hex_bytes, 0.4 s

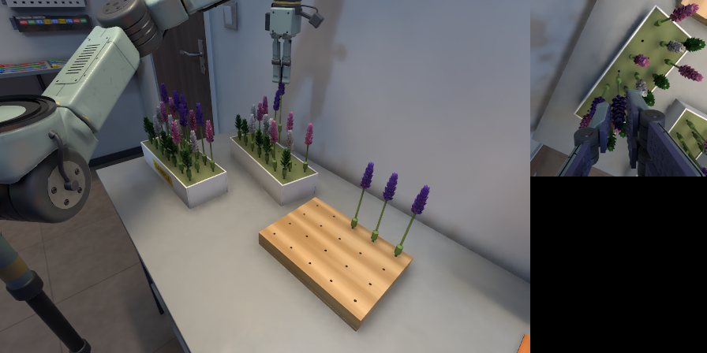R 50 171 715, 0 100 0, -37 0 -93, 14. Base. Camera 461, 1 56 83, 100 -2 0

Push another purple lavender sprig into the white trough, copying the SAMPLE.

80C80C8D9800800800E85800800800
